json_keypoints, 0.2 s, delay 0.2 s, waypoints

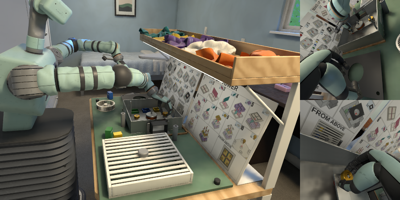R 663 -39 51, 13 -13 -98, 70 -69 18, 20, tips 13 23 104, 18 56 105, 3 56 105. L 498 286 145, 1 0 -100, -64 77 0, 19, tips 14 -17 90, 14 -61 92, 5 -36 62. Base. Camera 296 -978 521, 27 89 -37, 96 -27 4
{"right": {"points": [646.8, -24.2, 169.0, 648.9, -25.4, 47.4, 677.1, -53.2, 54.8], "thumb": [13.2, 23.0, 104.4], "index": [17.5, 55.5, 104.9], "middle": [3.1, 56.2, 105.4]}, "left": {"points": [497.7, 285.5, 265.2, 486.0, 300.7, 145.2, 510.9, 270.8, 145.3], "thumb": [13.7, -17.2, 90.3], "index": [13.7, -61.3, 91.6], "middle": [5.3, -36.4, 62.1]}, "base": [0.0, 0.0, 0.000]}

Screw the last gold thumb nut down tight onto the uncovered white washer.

{"right": {"points": [649.5, -19.9, 168.8, 655.1, -29.4, 48.6, 668.7, -49.9, 53.5], "thumb": [13.6, 34.4, 100.7], "index": [17.0, 48.8, 102.9], "middle": [3.5, 53.0, 103.6]}, "left": {"points": [497.8, 285.1, 265.3, 486.0, 300.5, 145.3, 511.2, 270.3, 145.4], "thumb": [12.8, -17.1, 90.4], "index": [14.3, -61.4, 91.5], "middle": [5.3, -36.5, 61.8]}, "base": [0.3, 0.4, 0.000]}
